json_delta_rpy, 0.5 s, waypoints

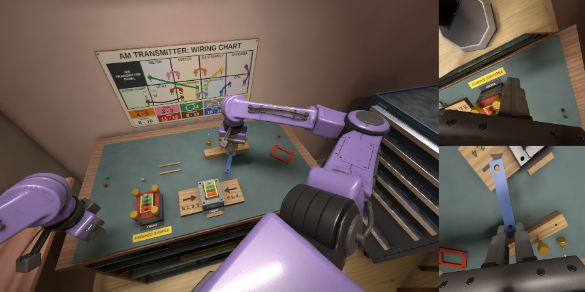R 403 -399 134, 1 -1 -100, 82 57 0, 15. L 430 88 163, 0 0 -100, 91 41 0, 0. Base. Head -43 48. Camera 107 -55 664, 49 -46 -74, -68 -73 0

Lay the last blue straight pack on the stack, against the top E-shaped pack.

{"right": {"position": {"x": -11.6, "y": 93.4, "z": -39.9}, "rotation": {"roll": 0.7, "pitch": 0.6, "yaw": 25.2}, "grip": 0.00}, "left": {"position": {"x": 0.1, "y": 0.4, "z": -0.1}}}
